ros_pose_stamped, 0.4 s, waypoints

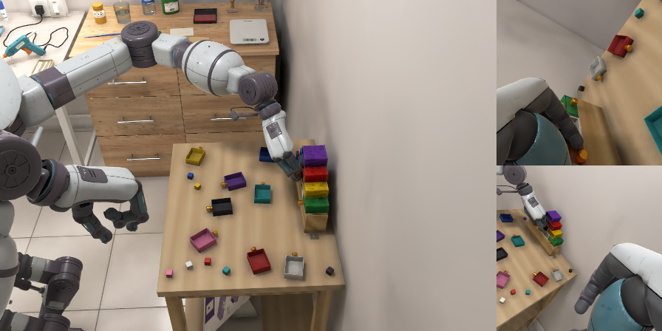R 545 -315 1208, 0 1 -100, 91 42 0, 11, tips 21 35 153, 23 80 154, 9 54 92. L 911 120 901, 47 -5 -88, -8 99 -11, 12, tips 21 -35 153, 23 -81 154, 9 -54 91. Base. Camera 744 -831 1834, 3 72 -69, 100 -5 -1
right_pose: {position: {x: 0.5448, y: -0.3151, z: 1.2083}, orientation: {x: -0.539, y: -0.842, z: -0.003, w: 0.000}}
right_gripper: {position: 0.0114}
right_thumb: {thumb_x: 0.0214, thumb_y: 0.0354, thumb_z: 0.1531}
right_index: {index_x: 0.0233, index_y: 0.0803, index_z: 0.1543}
right_middle: {middle_x: 0.0089, middle_y: 0.0540, middle_z: 0.0925}
left_pose: {position: {x: 0.9106, y: 0.1202, z: 0.9006}, orientation: {x: -0.054, y: 0.968, z: -0.041, w: 0.243}}
left_gripper: {position: 0.0120}
left_thumb: {thumb_x: 0.0210, thumb_y: -0.0352, thumb_z: 0.1532}
left_index: {index_x: 0.0231, index_y: -0.0810, index_z: 0.1543}
left_middle: {middle_x: 0.0088, middle_y: -0.0543, middle_z: 0.0910}
base: {forward: 0.0000, left: 0.0000, turn_left: 0.000}

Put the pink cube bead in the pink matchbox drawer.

right_pose: {position: {x: 0.5449, y: -0.3151, z: 1.2082}, orientation: {x: -0.539, y: -0.842, z: -0.003, w: 0.001}}
right_gripper: {position: 0.0117}
right_thumb: {thumb_x: 0.0215, thumb_y: 0.0350, thumb_z: 0.1531}
right_index: {index_x: 0.0232, index_y: 0.0805, index_z: 0.1543}
right_middle: {middle_x: 0.0089, middle_y: 0.0540, middle_z: 0.0922}
left_pose: {position: {x: 0.7875, y: 0.0410, z: 0.8910}, orientation: {x: -0.034, y: 0.985, z: -0.032, w: 0.168}}
left_gripper: {position: 0.0122}
left_thumb: {thumb_x: 0.0207, thumb_y: -0.0359, thumb_z: 0.1532}
left_index: {index_x: 0.0228, index_y: -0.0808, index_z: 0.1548}
left_middle: {middle_x: 0.0088, middle_y: -0.0543, middle_z: 0.0930}
base: {forward: 0.0000, left: 0.0001, turn_left: 0.000}
